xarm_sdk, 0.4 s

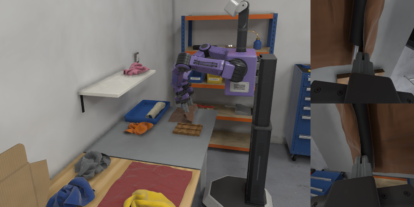R 387 -148 70, -34 0 -94, 94 -3 -34, 2. L 386 18 69, -34 0 -94, -94 3 34, 2. Base. Camera 57 1772 732, 29 -90 -32, -95 -30 -3
right.set_servo_cartesian([387.0, -147.6, 69.5, -160.1, 0.8, 88.4])
right.set_gripper_position(19)
left.set_servo_cartesian([385.8, 17.7, 68.8, 159.8, -0.7, -91.5])
left.set_gripper_position(21)
base.move(0.0, 0.0, 0.0)

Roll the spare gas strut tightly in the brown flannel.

right.set_servo_cartesian([394.5, -147.7, 68.4, -160.0, 0.9, 88.4])
right.set_gripper_position(0)
left.set_servo_cartesian([394.2, 17.5, 66.6, 159.8, -0.7, -91.5])
left.set_gripper_position(1)
base.move(0.2, 0.0, 0.0)
